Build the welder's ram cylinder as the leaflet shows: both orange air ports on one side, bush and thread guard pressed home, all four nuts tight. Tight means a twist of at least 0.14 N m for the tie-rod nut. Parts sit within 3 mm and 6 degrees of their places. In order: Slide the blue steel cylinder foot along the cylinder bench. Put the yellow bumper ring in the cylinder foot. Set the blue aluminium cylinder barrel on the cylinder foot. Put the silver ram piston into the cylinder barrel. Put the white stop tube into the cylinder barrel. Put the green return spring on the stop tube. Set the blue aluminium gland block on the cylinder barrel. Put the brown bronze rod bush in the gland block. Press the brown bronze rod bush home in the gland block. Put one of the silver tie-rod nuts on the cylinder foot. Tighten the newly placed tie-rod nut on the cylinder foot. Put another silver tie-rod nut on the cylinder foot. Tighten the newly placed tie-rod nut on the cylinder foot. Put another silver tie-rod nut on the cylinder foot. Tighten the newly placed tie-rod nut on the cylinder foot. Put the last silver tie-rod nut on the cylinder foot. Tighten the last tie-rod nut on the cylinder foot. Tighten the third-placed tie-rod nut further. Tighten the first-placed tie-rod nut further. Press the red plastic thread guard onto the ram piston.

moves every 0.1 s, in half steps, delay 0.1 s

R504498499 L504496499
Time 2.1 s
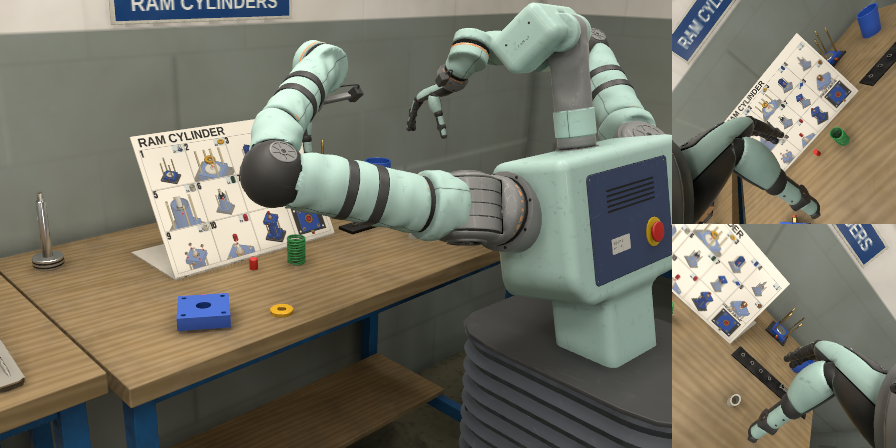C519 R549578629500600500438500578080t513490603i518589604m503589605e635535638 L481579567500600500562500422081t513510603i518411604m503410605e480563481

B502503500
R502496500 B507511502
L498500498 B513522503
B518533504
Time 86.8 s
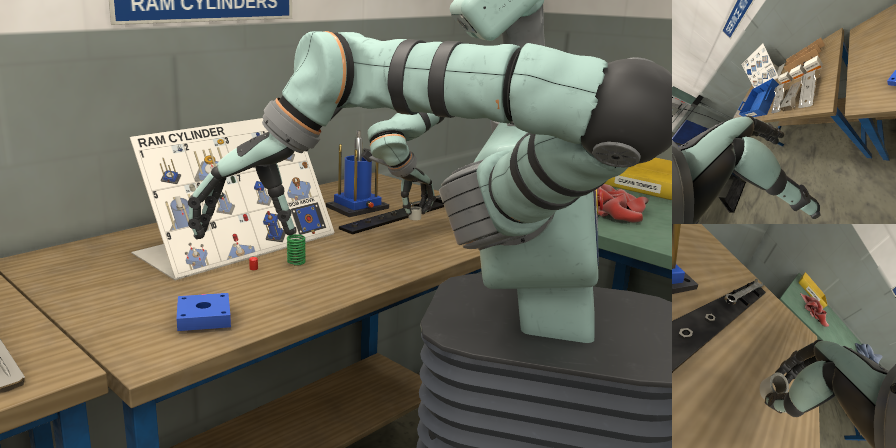C519 R547626640499600500586500551021t512522604i518556605m504555604e587550651 L475567438500600500600500503081t513510603i518411604m503410605e565527403

hold
hold
R495482511
R487464526
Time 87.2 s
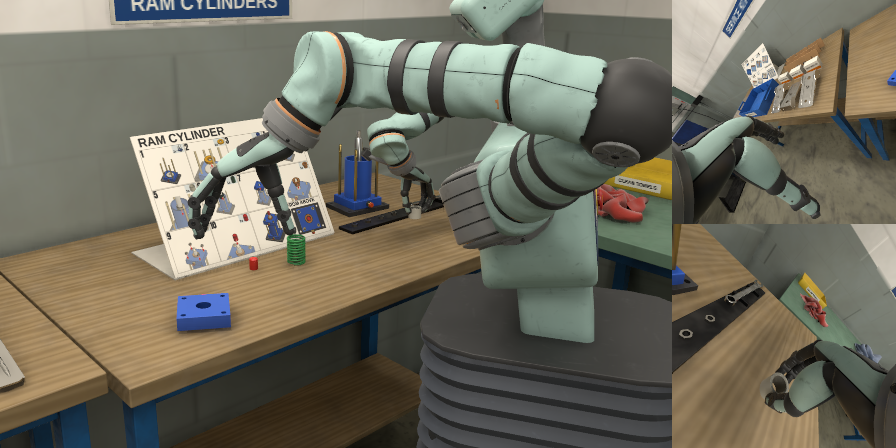C519 R546625641500600500586500551021t512522604i518556605m504555604e587549651 L475567438500600500600500503081t513510603i518411604m503410605e565527403

R477448541500498500500
R471436552
R466426561500496500500
R462418565
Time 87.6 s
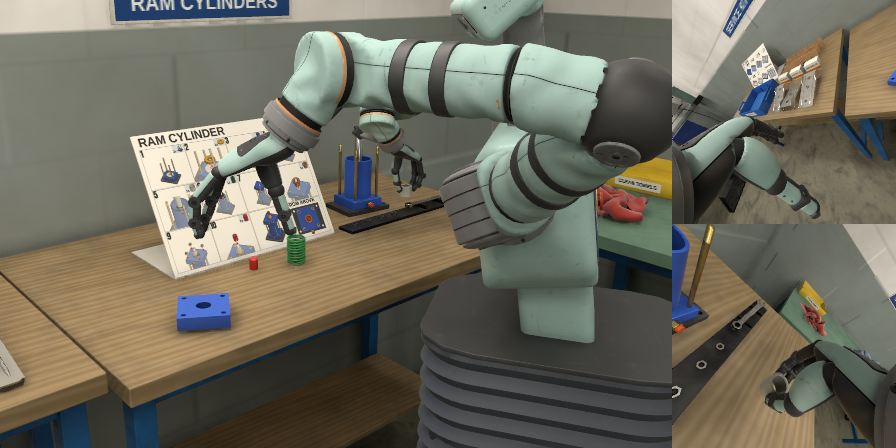C519 R540611652500600499585501553021t512522604i518556605m504555604e589546650 L475567438500600500600500503081t513510603i518411604m503410605e565527403

R460416568502496500500
R461416570502496500500e472468489
R461418572502496500500e463454483
R457420574e453454480
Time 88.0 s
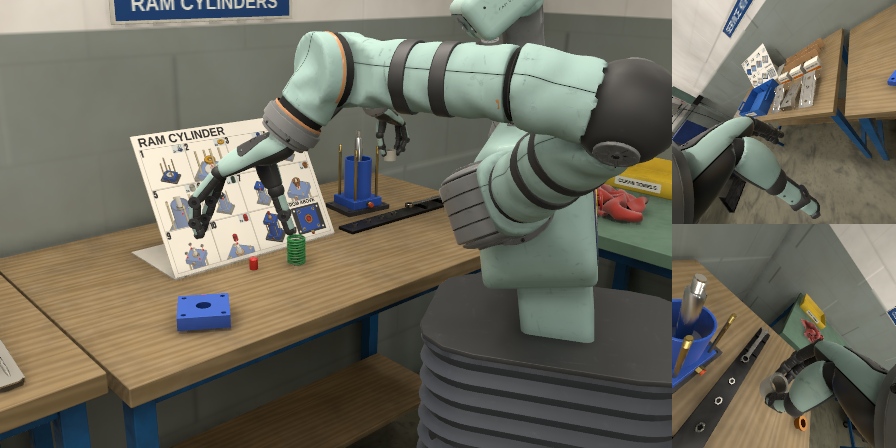C519 R531594668500600498584501555021t512522604i518556605m504555604e583538647 L475567438500600500600500503081t513510603i518411604m503410605e565527403

R454432581504496499500
R451450587504494499500
R454472583502494502500
R459488570
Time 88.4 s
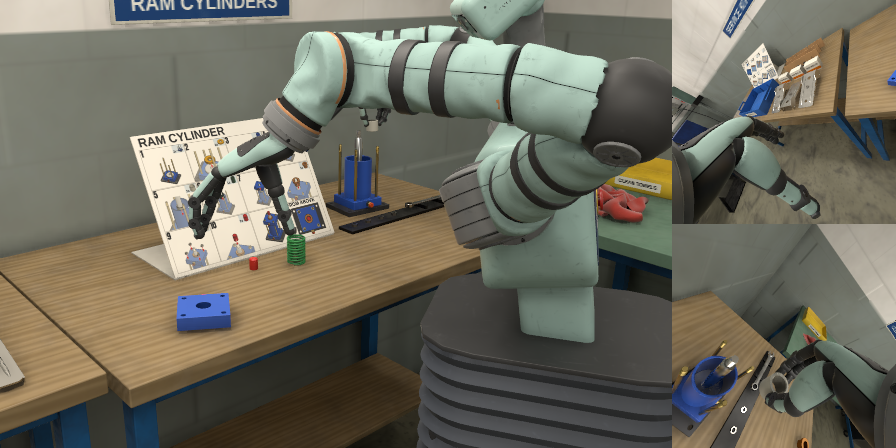C519 R520583686500600498582501557021t512522604i518556605m504555604e569535644 L475567438500600500600500503081t513510603i518411604m503410605e565527403

R471498552504498501500
R480500535
R492500517t503519494i499486496m500495499
R499500504502498500500
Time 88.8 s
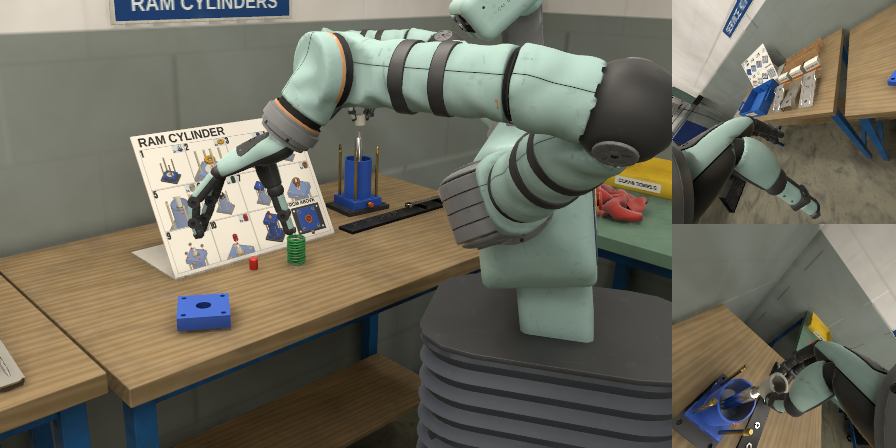C519 R515583695500600499582501557021t512522604i518556605m504554604e560538642 L475567438500600500600500503081t513510603i518411604m503410605e565527403

R502498500502498500500
hold
hold
hold
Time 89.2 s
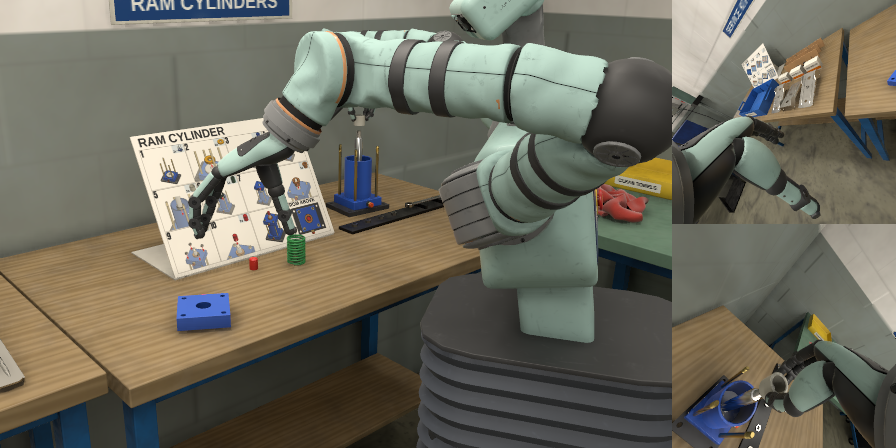C519 R515583695500600500581500558021t513522604i517557605m503554605e560538642 L475567438500600500600500503081t513510603i518411604m503410605e565527403

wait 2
R502504498
R502514498
R502520498
R502520498
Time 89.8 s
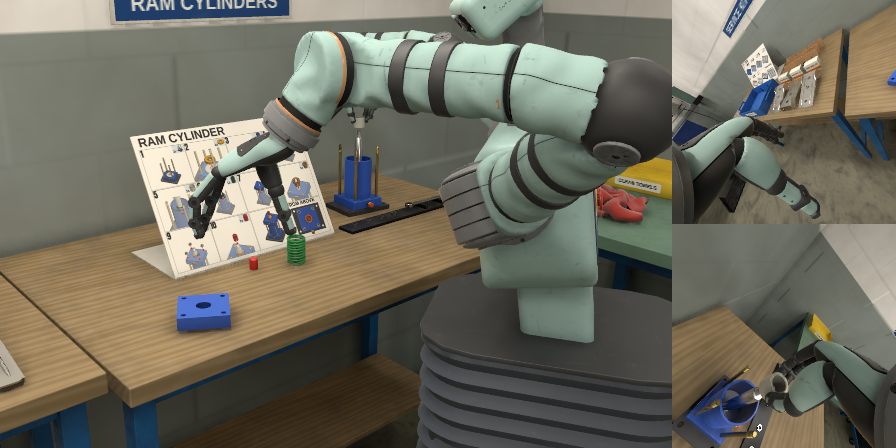C519 R515586695500600500581500558021t513522604i517557605m503554605e560539642 L475567438500600500600500503081t513510603i518411604m503410605e565527403

R502520500
R502518500
R502516498
R502518498
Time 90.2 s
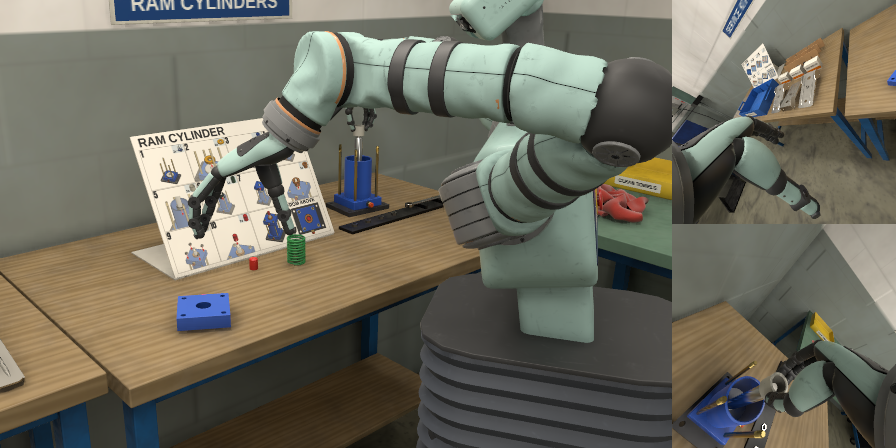C519 R515591695500600500581500558021t513522604i517557605m503554605e560542643 L475567438500600500600500503081t513510603i518411604m503410605e565527403

R502526500
R502534500
R504542497
R502546500
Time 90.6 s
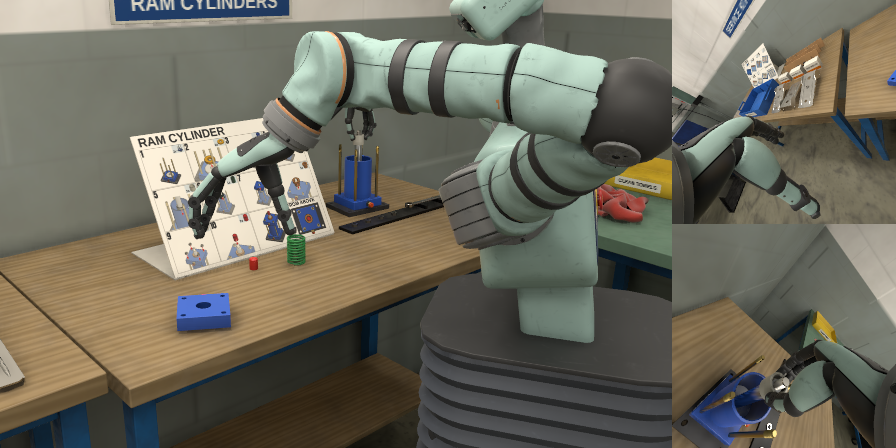C519 R515598695500600500581500558021t513522604i517557605m503554605e560545644 L475567438500600500600500503081t513510603i518411604m503410605e565527403

R502538500
R502526498
R502512498
hold
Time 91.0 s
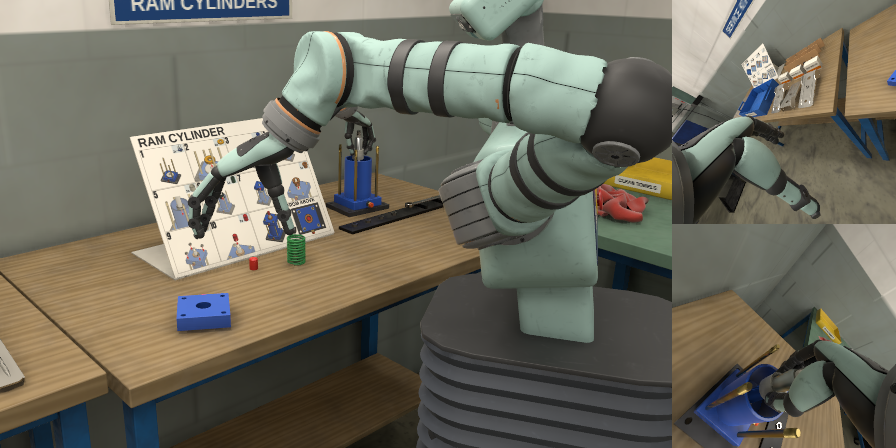C519 R515606695500600500581500558021t513522604i517557605m503554605e560548645 L475567438500600500600500503081t513510603i518411604m503410605e565527403

Rt501518494
hold
Rt501514496i500489497m500496499
Rt500505499i500496499m500499499
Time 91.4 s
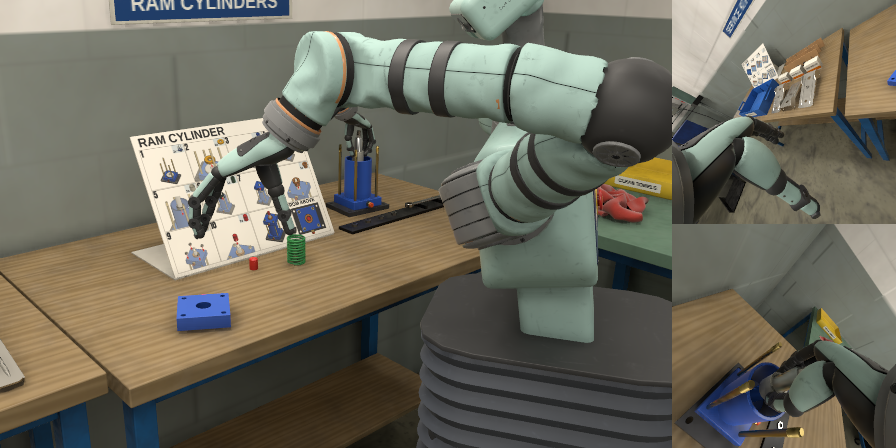C519 R515606695500600500581500558021t513522604i517557605m503554605e560548645 L475567438500600500600500503081t513510603i518411604m503410605e565527403

R502496500500498500500t500499500i500501500m500501500
hold
Rt501499500i500502500m500502500
R502484498t501498500i500502500m500503500
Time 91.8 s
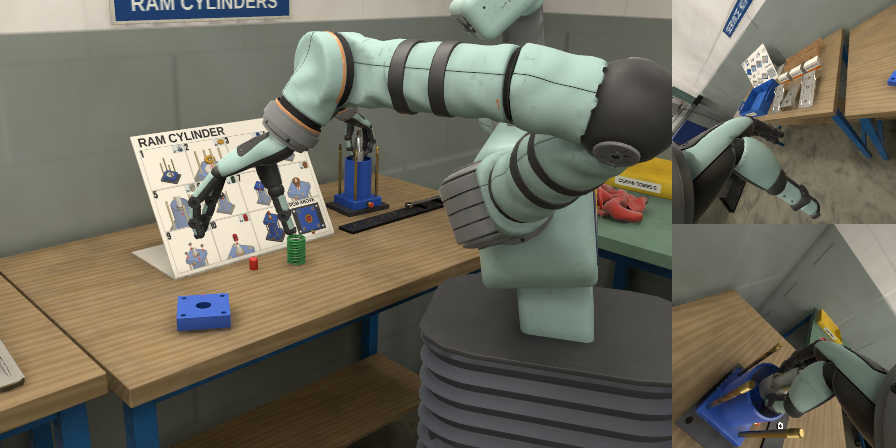C519 R515606695500600500581500559025t512520604i517558606m503556605e560548645 L475567438500600500600500503081t513510603i518411604m503410605e565527403

R502470498t501495500i500506500m500507500
R504454499500502500500t500494500i500506500m500508500
R504438499i500504500
R501422496t499498500
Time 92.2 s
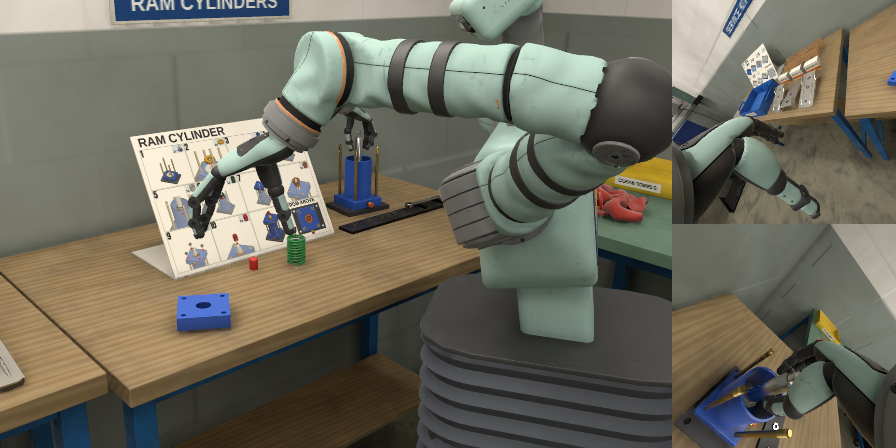C519 R515599695500600500581500558036t513515604i517564606m503563605e561544644 L475567438500600500600500503081t513510603i518411604m503410605e565527403

R498416488
R486438455500494500500
R471466419500490500500
R465486400500490500500
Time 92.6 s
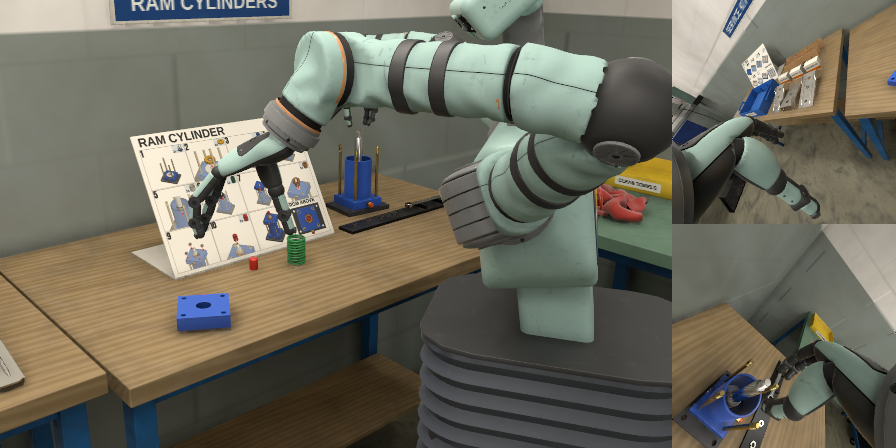C519 R512585688500600500579500561038t512514604i517565606m503565605e562536642 L475567438500600500600500503081t513510603i518411604m503410605e565527403

R461494390500488500500
R459498386500488500500
R459498386498488500500
R459498386498488498500
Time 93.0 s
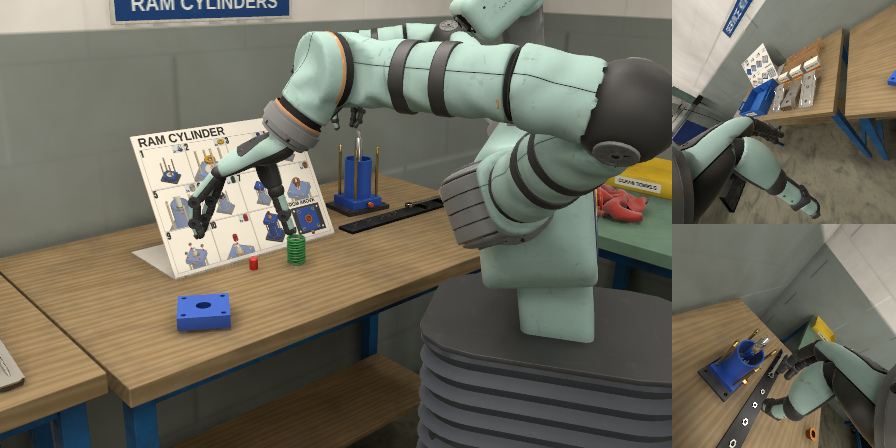C519 R503584664499600501574500568038t512514604i517565606m503565605e559531638 L475567438500600500600500503081t513510603i518411604m503410605e565527403

R461498386498488498500
R461500388498488500500
R461504388498488500500
R461518390498488500500e444496459
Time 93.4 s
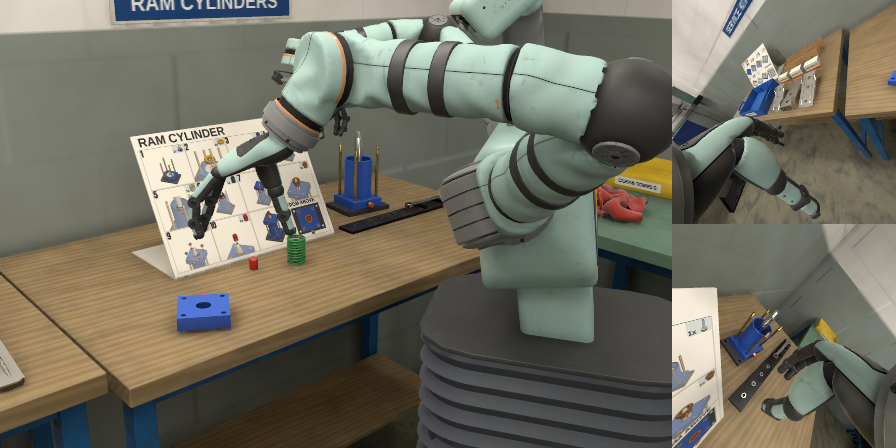C519 R494584640500600501567499574038t512514604i517565606m503565605e550529632 L475567438500600500600500503081t513510603i518411604m503410605e565527403

R462534394498486500500
R465554404498486500500
R470572413498486500500
R476584424498488500500
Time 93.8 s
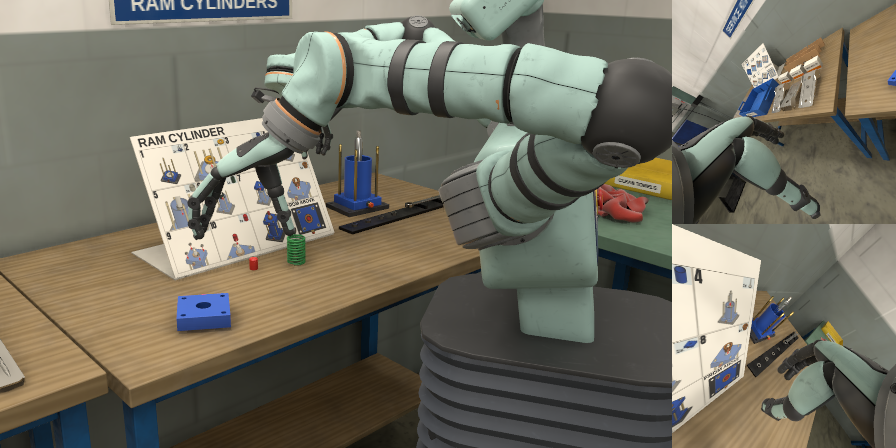C519 R486593618500600501559499581038t512514604i517565606m503565605e537533624 L475567437500600500600500503081t513510603i518411604m503410605e565527403

R477590432496488501500
R480582442496488503500
R486570451498490502500
R491552463
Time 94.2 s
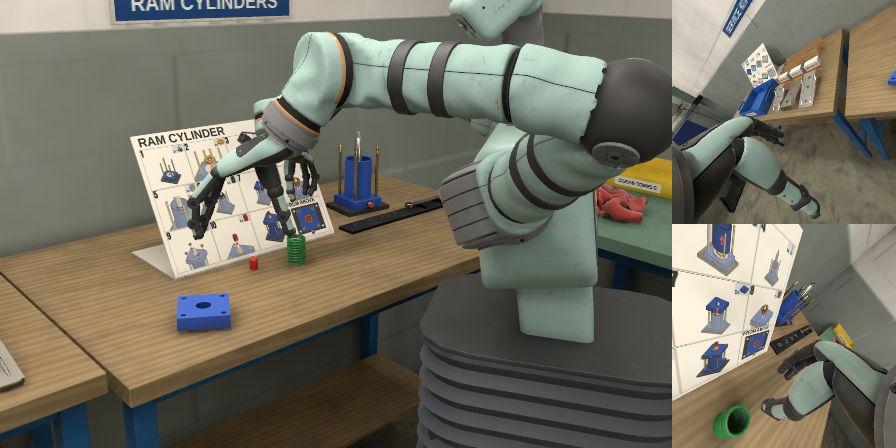C519 R481611604500600500552499586038t512514604i517565606m503565605e527545618 L475567438500600500600500503081t513510603i518411604m503410605e565527403

R495534476498496500500
R498516488
hold
hold
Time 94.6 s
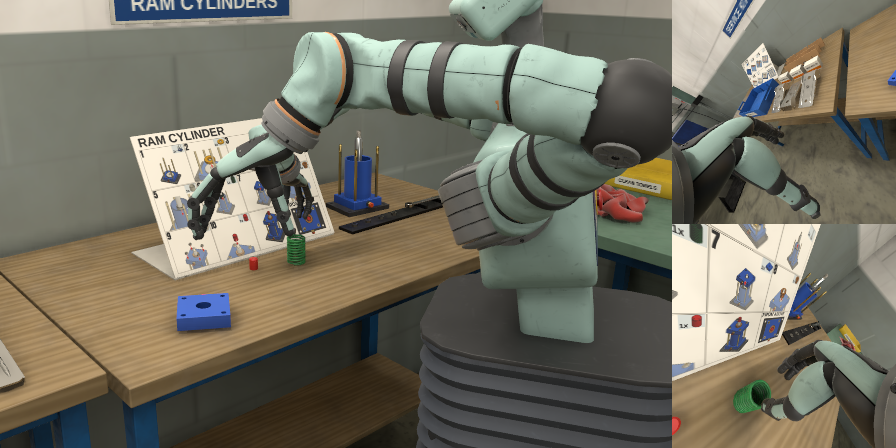C519 R479618599501600500549500587038t512514604i517565606m503565605e525549616 L475567437500600500600500503081t513510603i518411604m503410605e565527403

hold
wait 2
R503498504
hold
hold
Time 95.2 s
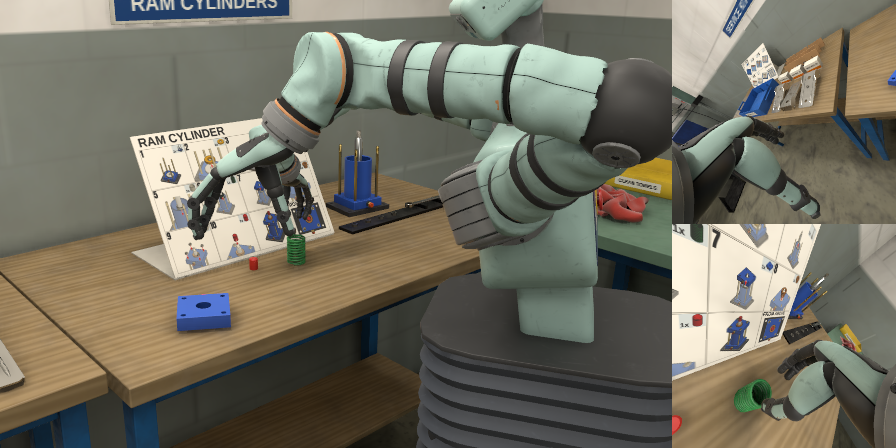C519 R479618599500600500549500587038t512514604i517565606m503565605e525549617 L475567437500600500600500503081t513510603i518411604m503410605e565527403

hold
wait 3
R504506501t500495500i500505500m500505500
R504514501t500490500i500510500m500510500e499518504
R504518501e499520504
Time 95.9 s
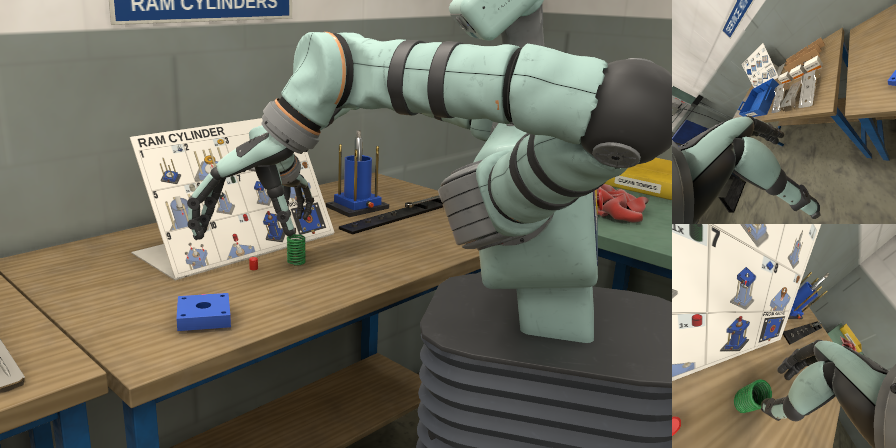C519 R480620599500600500549500587042t512512604i517567606m503567605e525550617 L475567437500600500600500503081t513510603i518411604m503410605e565527404

R506520501e496522503
R506528499e496524501
R504536499
R502530502
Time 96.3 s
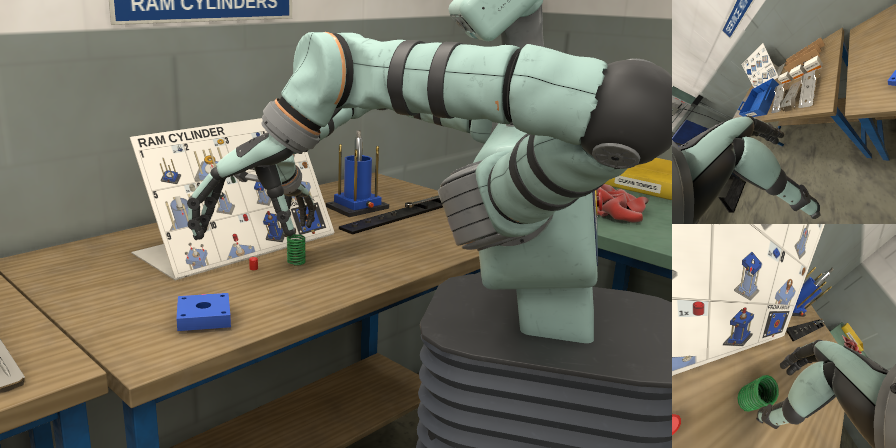C519 R480626599500600500549500587057t512504604i517574606m503575605e524555617 L475567438500600500600500503081t513510603i518411604m503410605e565527403

R502522502
hold
R504500501
hold
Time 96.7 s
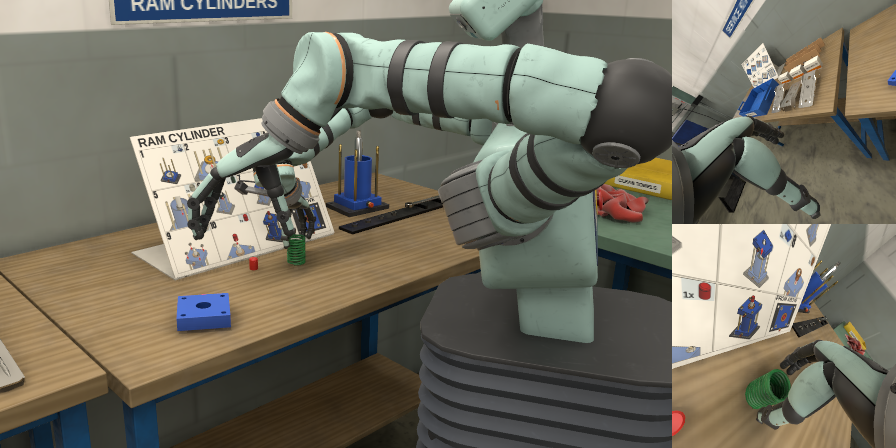C519 R480630599500600500549500587058t512504604i517574606m503575605e524557617 L475567438500600500600500503081t513510603i518411604m503410605e565527403

hold
Rt500504500i500499500m500497500
Rt500510500i500493500m500492500
Rt500513500i500489500m500488500
Rt500512500i500489500m500488500
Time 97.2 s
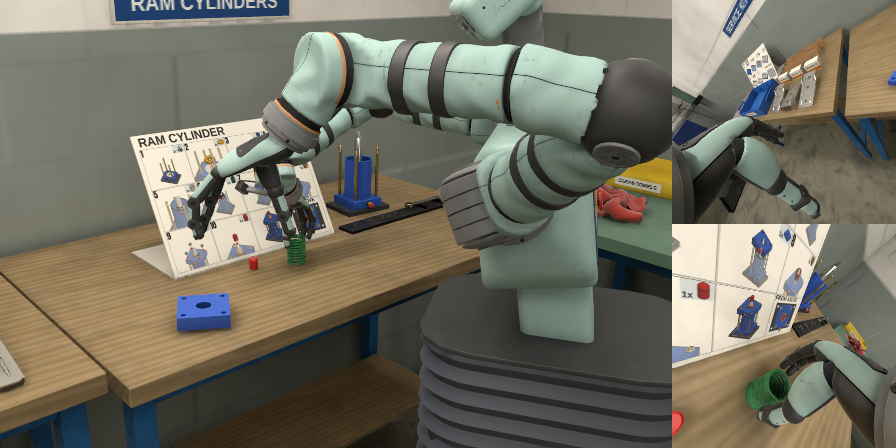C519 R480630599500600500549500587048t512510604i517571606m503570605e524557617 L475567438500600500600500503081t513510603i518411604m503410605e565527403

Rt500511500i500489500m500488500
Rt501500500i500499500m500501500
Rt501507499i500495499m501501499
Rt501516496i500491497m501499498
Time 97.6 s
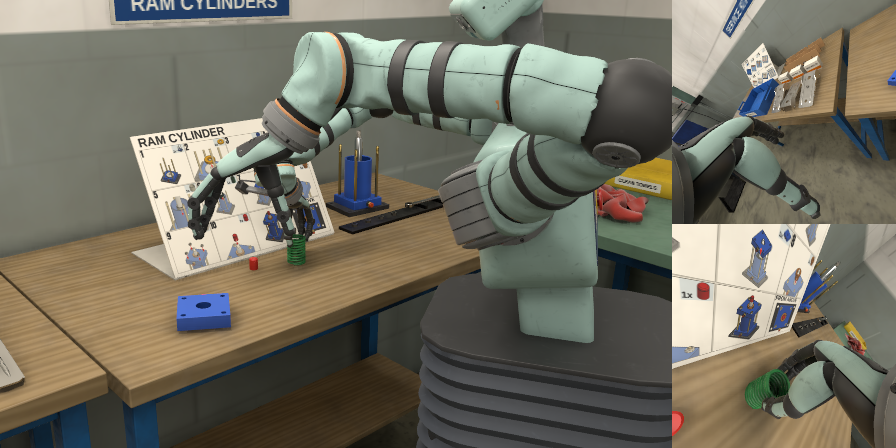C519 R480630599500600500549500587036t513515605i517564606m503563605e524557617 L475567438500600500600500503081t513510603i518411604m503410605e565527403

Rt501519495i500489497m500496498
Rt502520495i500486497m500493499
Ri499485497m500492499
R502492500
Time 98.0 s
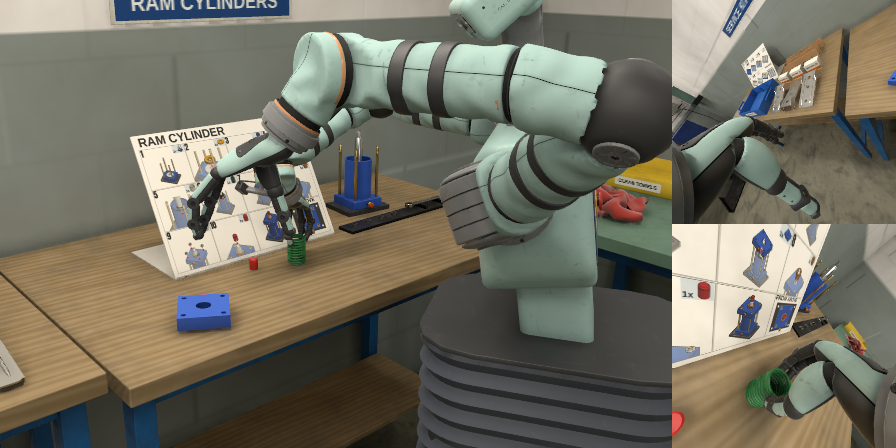C519 R480630599500600500549500587032t512518604i518563605m503562605e524557617 L475567438500600500600500503081t513510603i518411604m503410605e565527403

R502486500
R502478502
R502472502
R502464500
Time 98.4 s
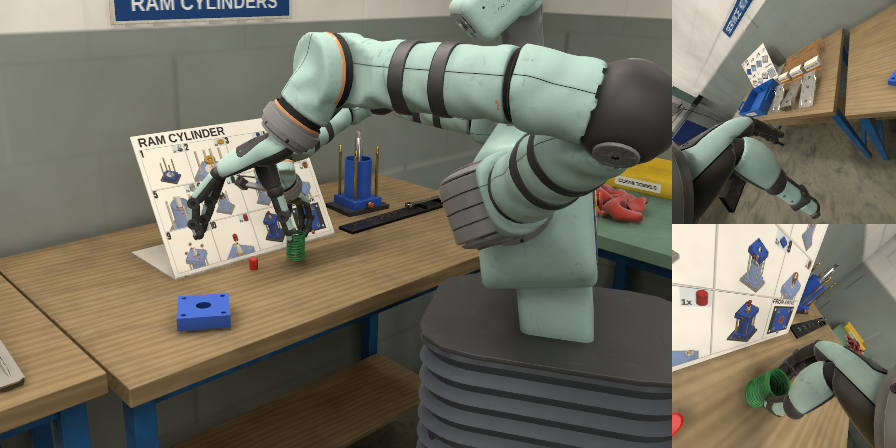C519 R480626599500600500549500587032t513517604i517563605m503562605e524555617 L475567438500600500600500503081t513510603i518411604m503410605e565527403

R504460501
R502462502
R502468502
R502478502
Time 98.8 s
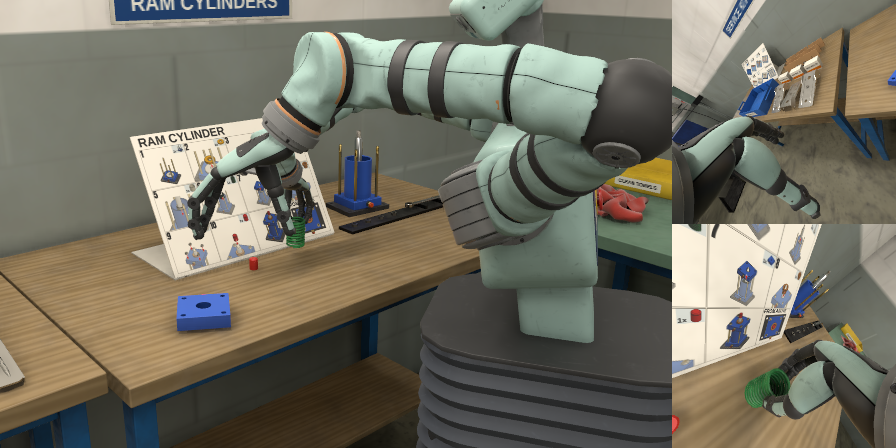C519 R480619599500600500549500587032t513517604i517563605m503562605e525549617 L475567438500600500600500503081t513510603i518411604m503410605e565527403

hold
hold
hold
R508482513500494502500
R514464530500488500500
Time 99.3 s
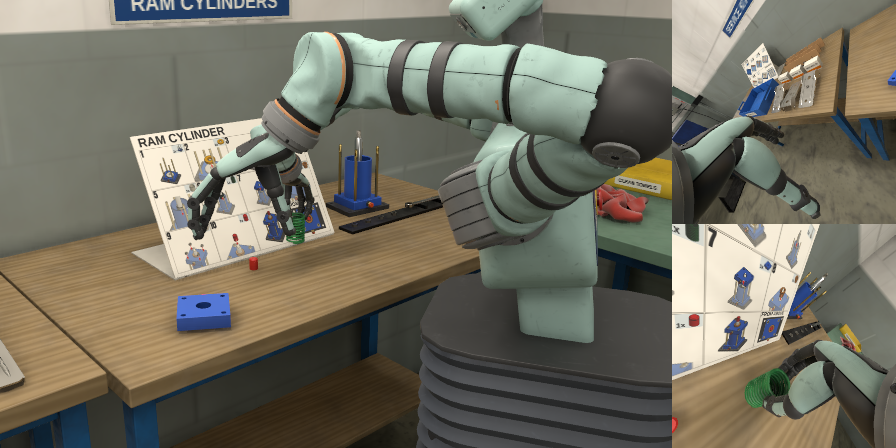C519 R480618599500600500549500587032t513517604i517563605m503561605e526547618 L475567438500600500600500503081t513510603i518411604m503410605e565527403

R520444548500482500500
R524430559500476500500
R527420569498472498500
R530412573498470498500e576450544
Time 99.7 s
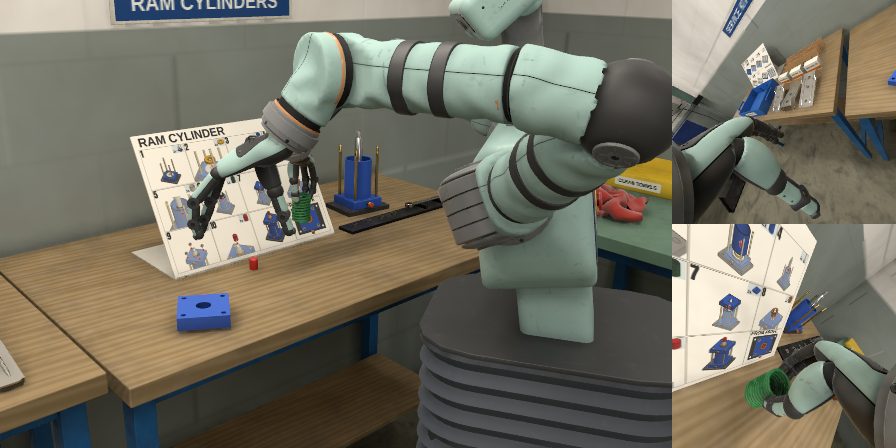C519 R484605611500600499534501594032t513517604i517563605m503561605e538536627 L475567438500600500600500503081t513510603i518411604m503410605e565527403

R530410575500468500500
R530412577500468500500
R530412577500470498500
R530414579500470498500
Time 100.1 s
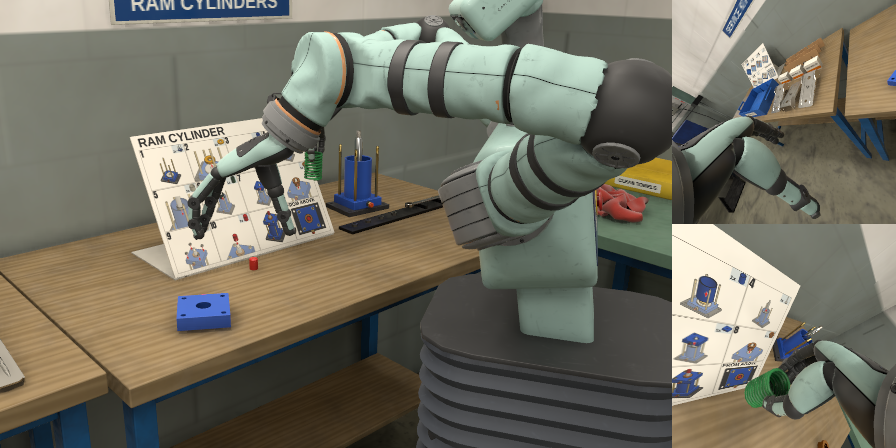C519 R490586627500600498511502599032t513517604i517563605m503561605e557527635 L475567438500600500600500503081t513510603i518411604m503410605e565527403

R533422584500468500500
R536436592500468500500t500520495
R540456602500468500500
R540476608498466500500
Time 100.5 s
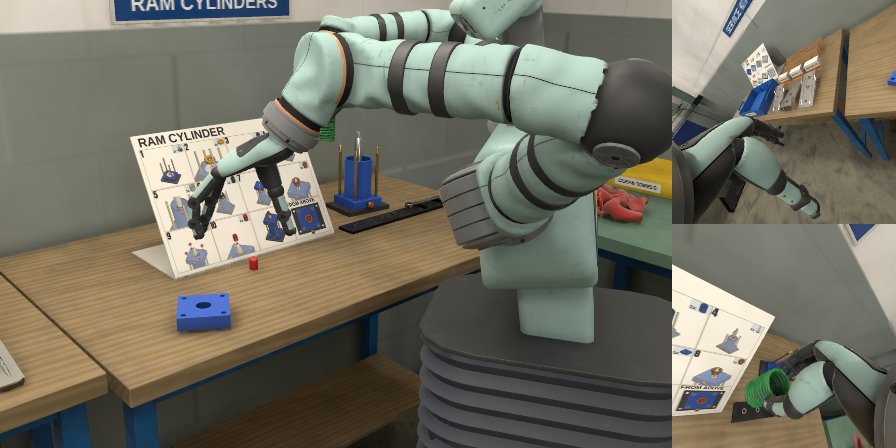C519 R497571647501600497486503599032t512517604i517563605m503561605e576527641 L475567438500600500600500503081t513510603i518411604m503410605e565527403

R543492609498468500500
R543502609500470500500
R541508610500468500500
R540514606500470500500
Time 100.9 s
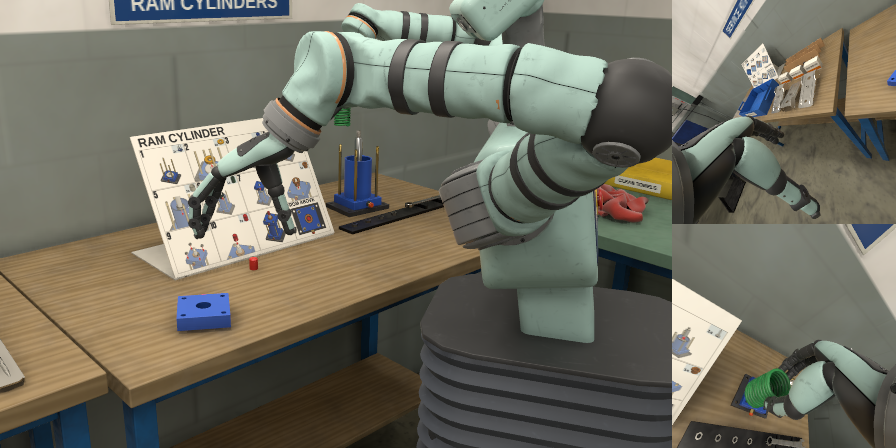C519 R506570672502600496462505592032t511517604i517563605m503562605e590535646 L475567438500600500600500503081t513510603i518411604m503410605e565527403

R536516592500474502500
R532516576500478502500t503520495
R524512557500482500500
R515506536500488500500
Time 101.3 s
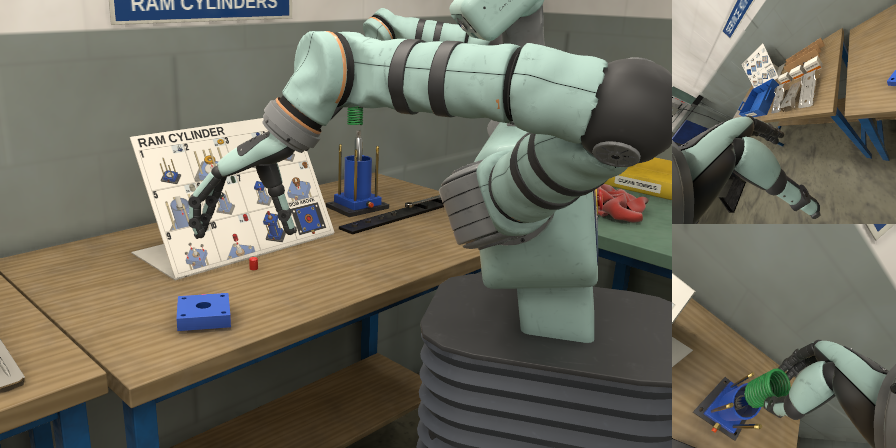C519 R514574691503600496445505583032t511517604i517563605m503562605e594539647 L475567438500600500600500503081t513510603i518411604m503410605e565527403

R506500517
hold
hold
hold
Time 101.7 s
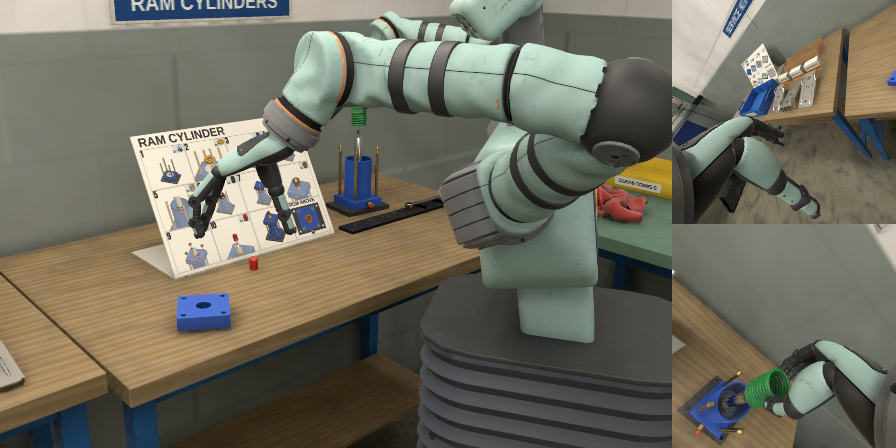C519 R515575695503600496442505581032t512517604i517563605m503561605e594539647 L475567438500600500600500503081t513510603i518411604m503410605e565527403

hold
hold
R501496496
R501496494
hold
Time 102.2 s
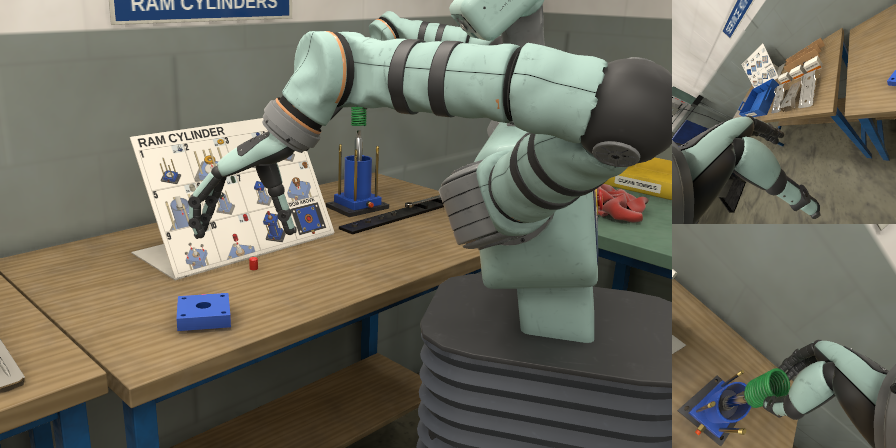C519 R515575695503600496442505581032t512517604i517563605m503561605e595539647 L475567438500600500600500503081t513510603i518411604m503410605e565527403

hold
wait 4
R504506497502500502500
R504516497
R504522499502500500500
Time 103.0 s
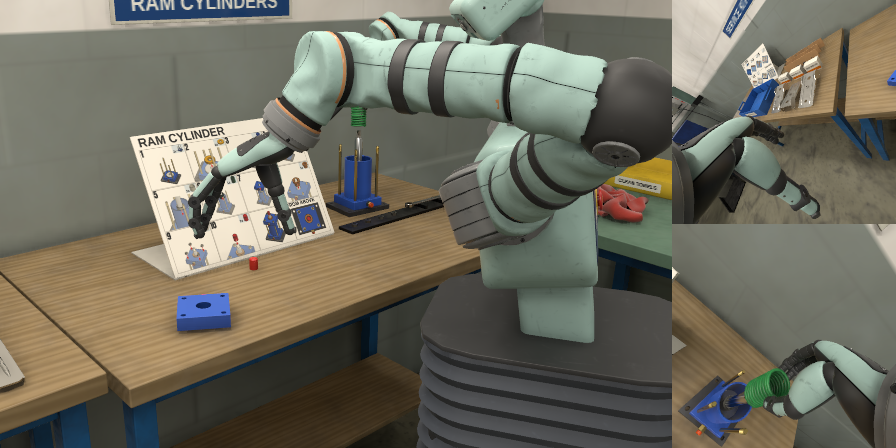C519 R515577694502600497442504581032t512517604i517563605m503561605e596540647 L475567438500600500600500503081t513510603i518411604m503410605e565527403

R502526500
R502538498
R502548498
R502552498
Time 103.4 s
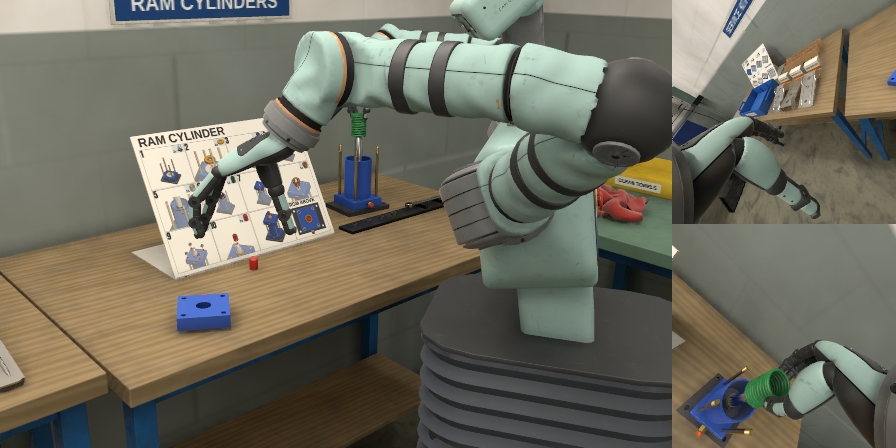C519 R515585695503600497442504581032t512517604i517563605m503561605e596542648 L475567438500600500600500503081t513510603i518411604m503410605e565527403

R502550498
R502540498
R502532498
R502528498
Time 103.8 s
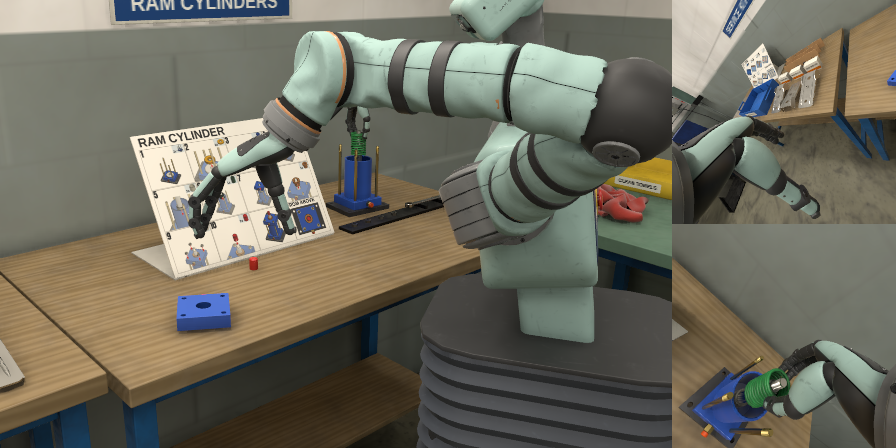C519 R515596695503600497442504581032t512517604i517563605m503561605e596543648 L475567438500600500600500503081t513510603i518411604m503410605e565527403

R504526497
R504526497
R502526500t504520495m501493497
R502526500
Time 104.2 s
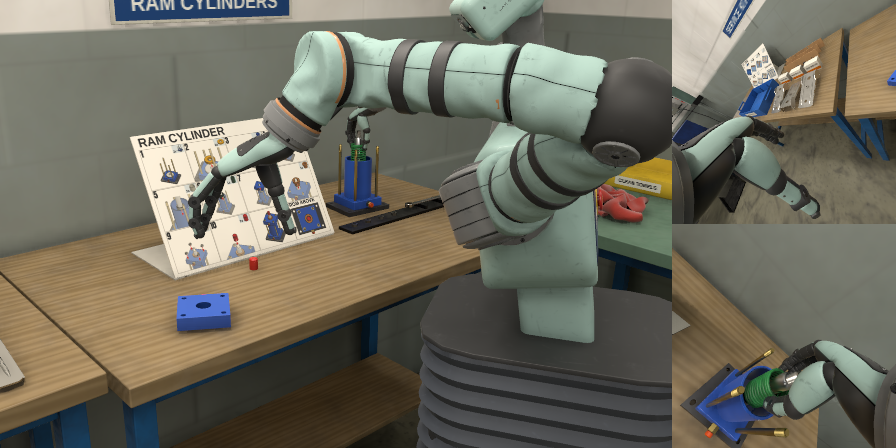C519 R515603695503600497442504581032t512517604i517563605m503561605e595544649 L475567438500600500600500503081t513510603i518411604m503410605e565527403

R502520498
R502510498
hold
Rt500520495i500487498m500495499
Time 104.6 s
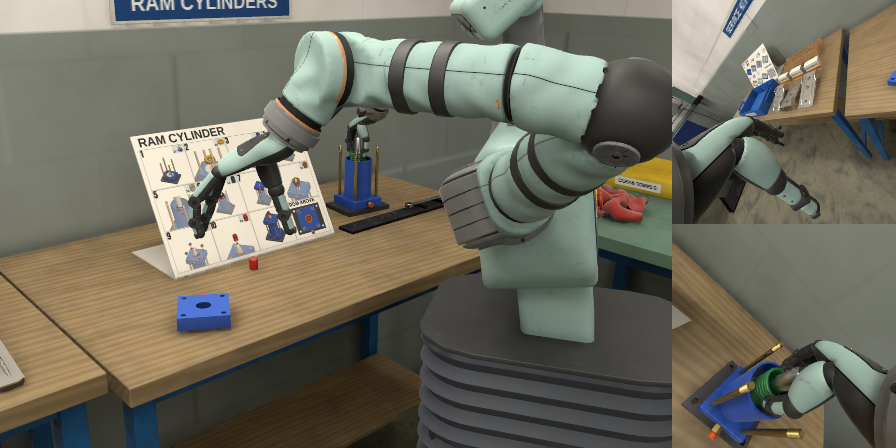C519 R515607694503600497442504581032t514517604i517563605m504560604e594545649 L476567438500600500600500503081t513510603i518411604m503410605e565527403

hold
hold
R502496500
R502492500500500500500
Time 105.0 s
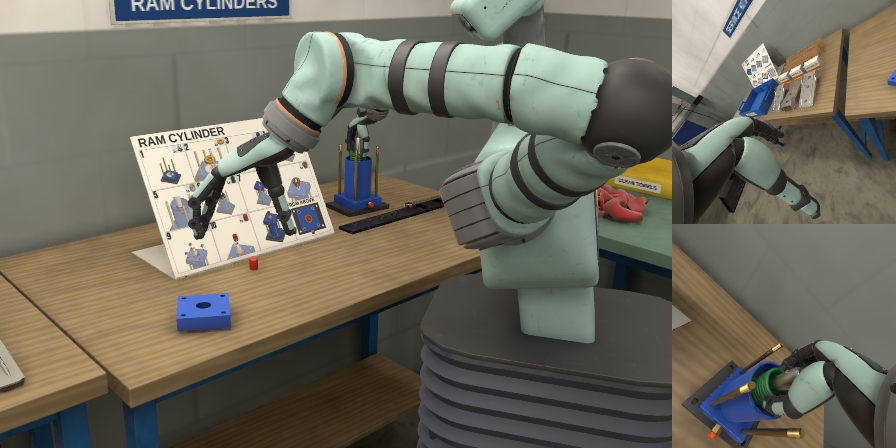C519 R515607694503600497442504581032t513517604i518563605m503561604e594545649 L475567438500600500600500503081t513510603i518411604m503410605e565527403

R502492500504500503500
R504492499507500505500
R506492499504498503500
hold
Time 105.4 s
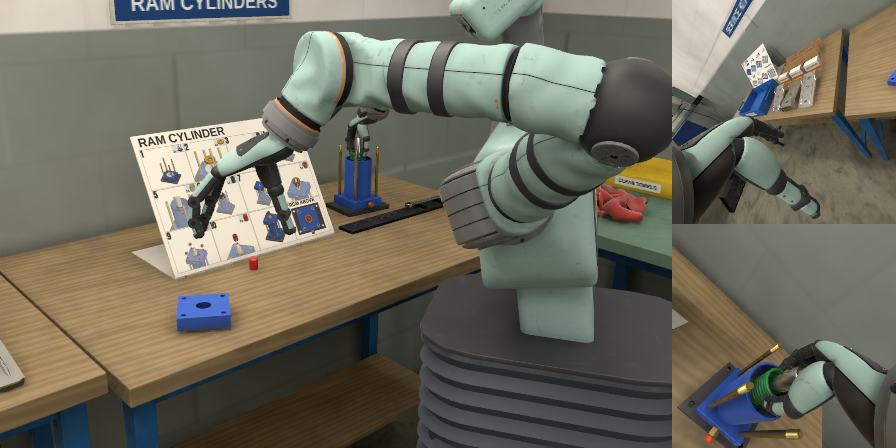C519 R515606695500600500442500581032t513517604i518563606m503561605e597545649 L475567438500600500600500503081t513510603i518411604m503410605e565527403

hold
hold
hold
R500496500
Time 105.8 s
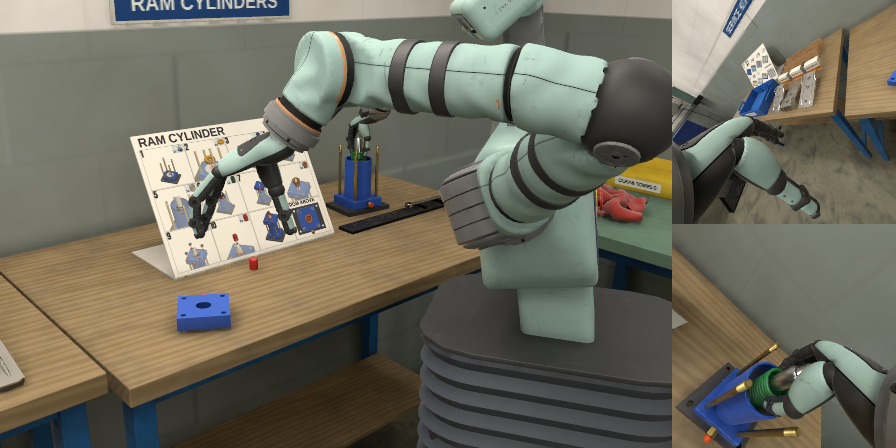C519 R515606695500600501441500581032t513517604i518563606m503561605e597545649 L475567438500600500600500503081t513510603i518411604m503410605e565527403

R498496500
hold
R502498500
R502500500
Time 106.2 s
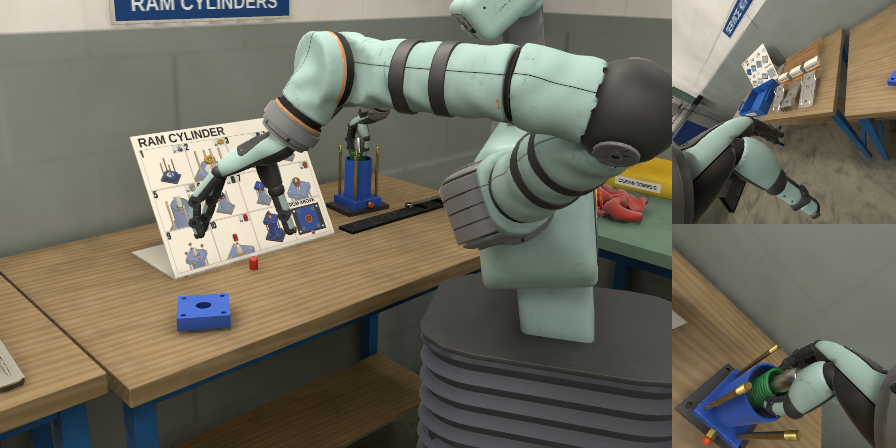C519 R515606695500600501441500581032t513517604i518563606m503561605e596545649 L475567438500600500600500503081t513510603i518411604m503410605e565527403

R502502498
R502502498
R502504498
hold
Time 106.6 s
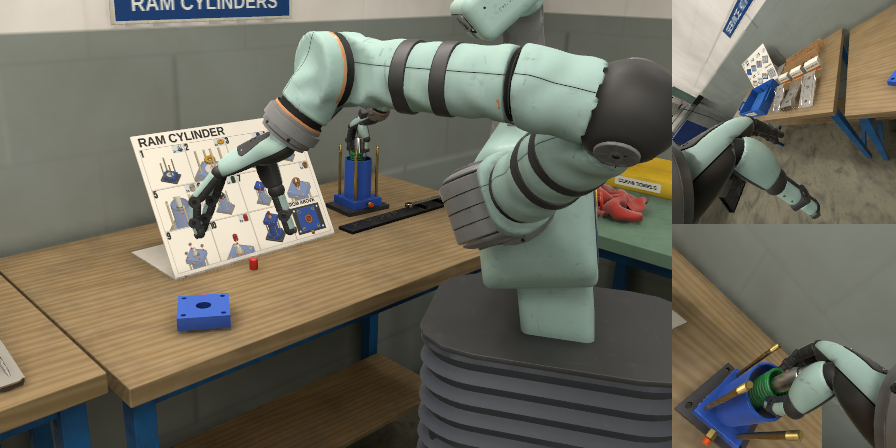C519 R515607695500600501441499581032t512517604i518563606m503561605e596545649 L476567438500600500600500503081t513510603i518411604m503410605e565527403

R502504500
hold
hold
R502500498
